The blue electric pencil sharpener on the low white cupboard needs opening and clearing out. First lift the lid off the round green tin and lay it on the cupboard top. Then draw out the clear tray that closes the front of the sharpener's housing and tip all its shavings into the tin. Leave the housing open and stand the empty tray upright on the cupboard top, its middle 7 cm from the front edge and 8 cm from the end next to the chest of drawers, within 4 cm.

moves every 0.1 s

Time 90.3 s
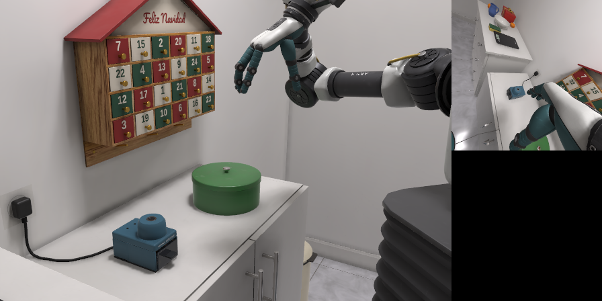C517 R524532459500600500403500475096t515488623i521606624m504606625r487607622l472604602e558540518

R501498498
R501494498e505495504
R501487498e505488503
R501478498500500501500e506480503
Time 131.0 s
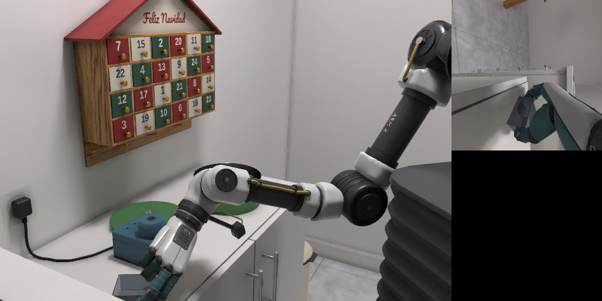C517 R465621414435576498502500400063t514508625i524586625m506586625r489543556l478542551e571588446

Rt501512500i499494500m501495500
Rt500504500i500498500m500498500
Rt500499500i500501500m500501500
Rt500497500i500503500m500503500
Rt500495500i500505500m500505500
Rt501491500i500509500m500509500r500500503l500498504
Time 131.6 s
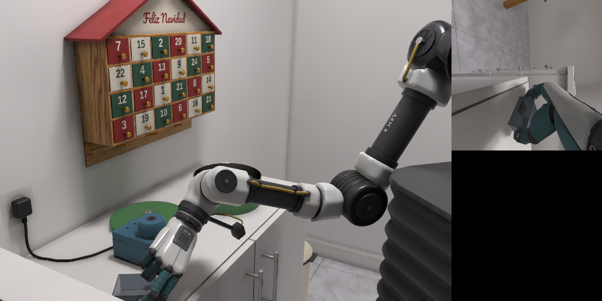C517 R465621414436577499502500400070t514504625i523589625m506589625r489543556l478542551e571588446

Rt501494500i500507500m500506500r500499504l500499503
Ri500503500r501498507l501498506
R502496499r500499504
R505489499r500501504l500500503
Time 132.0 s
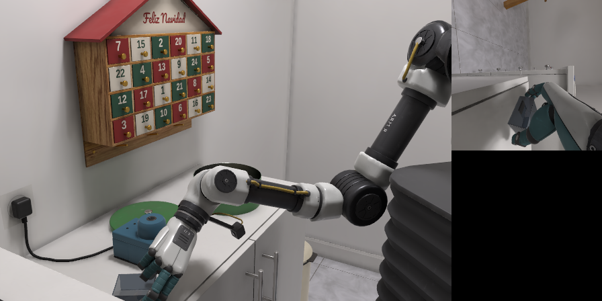C517 R465621414436577499502500400082t515498625i524595625m506595625r490541562l478540556e571588446

R509480500r500500502l500500502
R514469500r500500502
R518460500
R521456500r500499501l501500501
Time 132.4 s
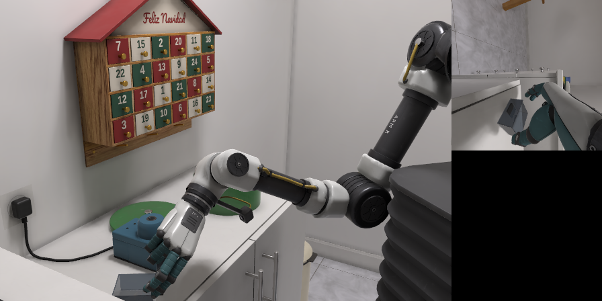C517 R470610414436577499502500400082t515498625i524595625m506595625r490541565l478539558e574590446

R521457500r500499501
R518465500
R513475500r500500501
R507487500
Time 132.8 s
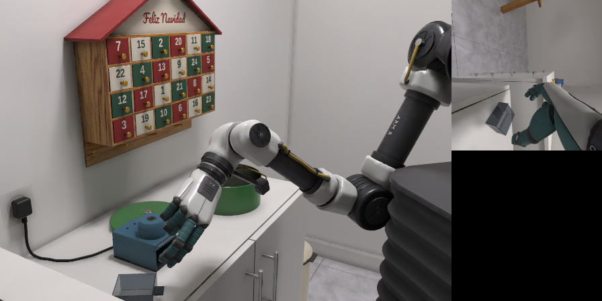C517 R477596414436576499502500400082t515498625i524595625m506595625r490540566l479540559e575590445

R503495499
R501498499
hold
hold
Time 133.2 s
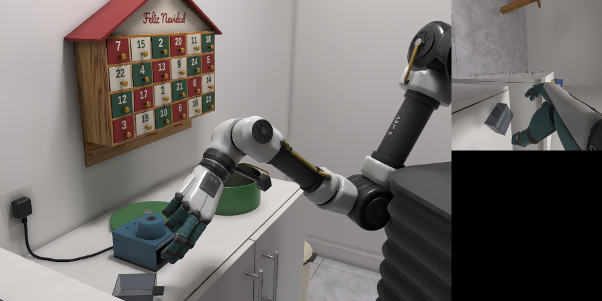C517 R477595414436577499502500400082t515498625i524595625m506595625r490540566l479540559e575590444

hold
hold
hold
hold
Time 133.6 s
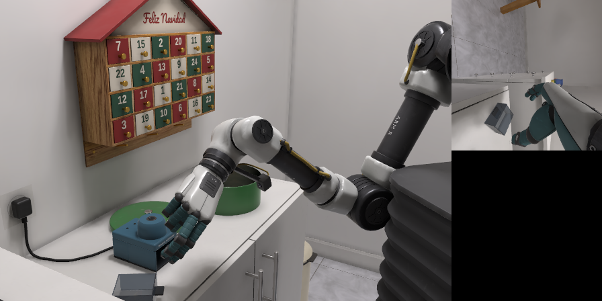C517 R477595414436577499502500400082t515498625i524595625m506595625r490540566l479540559e575590444

done
